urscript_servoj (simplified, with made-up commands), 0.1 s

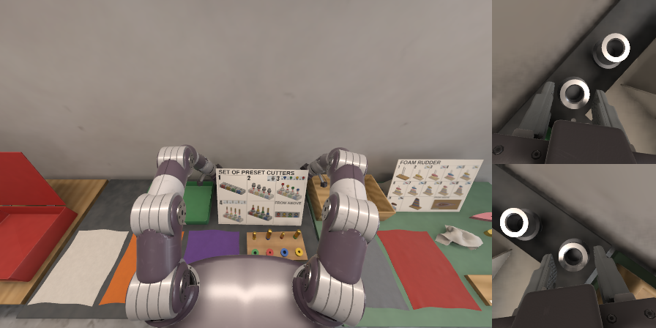R joints 21 55 24 61 37 36 -95, 588 -304 81, 28 27 -92, 70 -71 1, 49. L joints 3 52 26 67 53 31 -106, 590 126 78, 26 -39 -88, -84 -54 -1, 49. Torso joints 780. Base. Head 0 48. Camera 23 -1 834, 67 0 -74, 0 -100 0
right: servoj([0.3626, 0.9576, 0.4172, 1.0590, 0.6514, 0.6285, -1.6620])
right: rq_move(122)
left: servoj([0.0525, 0.9110, 0.4515, 1.1707, 0.9166, 0.5346, -1.8456])
left: rq_move(122)
set_torso([0.780])
set_base([0.000, 0.000, 0.0000])
set_head([-0.0011, 0.8372])

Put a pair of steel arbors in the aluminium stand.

right: servoj([0.3572, 0.9733, 0.4189, 1.0481, 0.6577, 0.6209, -1.6645])
left: servoj([0.0473, 0.9266, 0.4515, 1.1575, 0.9221, 0.5306, -1.8467])
